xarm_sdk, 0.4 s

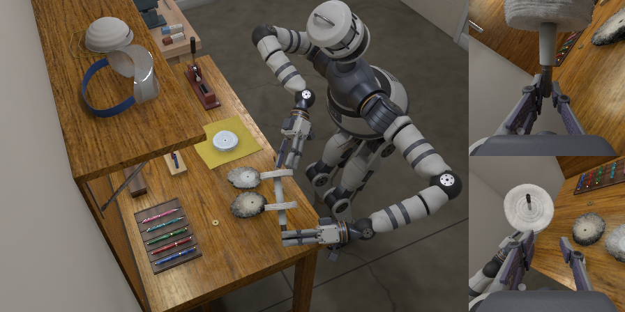R 407 216 962, 64 64 -42, 38 -74 -56, 46. L 506 423 878, 94 -33 -5, -23 -57 -79, 14. Camera 867 1054 2057, -22 -63 -74, -92 39 -6
right.set_servo_cartesian([407.0, 216.4, 961.7, -127.3, -45.6, -16.1])
right.set_gripper_position(326)
left.set_servo_cartesian([505.6, 423.2, 878.4, -93.3, -37.6, -107.1])
left.set_gripper_position(101)

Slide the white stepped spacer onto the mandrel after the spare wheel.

right.set_servo_cartesian([400.6, 200.9, 898.7, -151.4, -45.7, 4.0])
right.set_gripper_position(284)
left.set_servo_cartesian([505.4, 423.2, 878.9, -93.1, -38.0, -107.2])
left.set_gripper_position(0)
